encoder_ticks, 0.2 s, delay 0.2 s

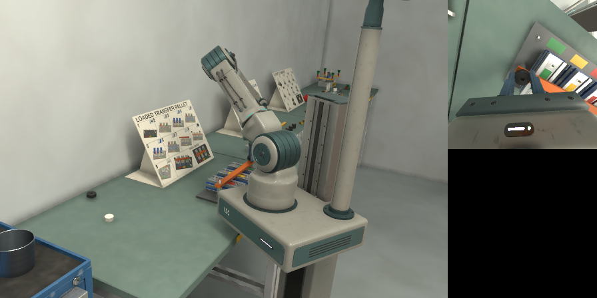R joints 82 54 -55 104 55 53 43, -196 -442 94, 0 1 -100, 42 91 0, 31. Torso joints 603. Base. Camera 806 857 691, -52 -79 -33, -85 53 7
2979,2664,1427,3227,2671,2655,2543,31,603,0,0,2048

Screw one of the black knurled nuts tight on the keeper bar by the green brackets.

2924,2736,1328,3221,2759,2734,3108,0,603,0,0,2048
